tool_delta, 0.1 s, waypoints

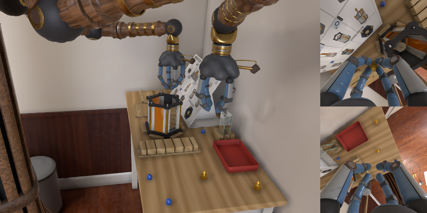R 195 396 830, -1 100 0, -90 -1 -44, 29, tips 0 -24 179, 24 0 179, 0 24 179, -24 0 179. L 70 504 1285, 1 100 0, 23 0 -97, 20, tips 0 20 178, 19 -1 178, -1 -20 178, -21 1 179. Camera 694, 1 44 90, 100 -3 0

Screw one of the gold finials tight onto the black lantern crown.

R500500500500500500499t500500500i500500500m500500500r499500499 L505563481500500455486t500489494i483500490m501517490r519499489
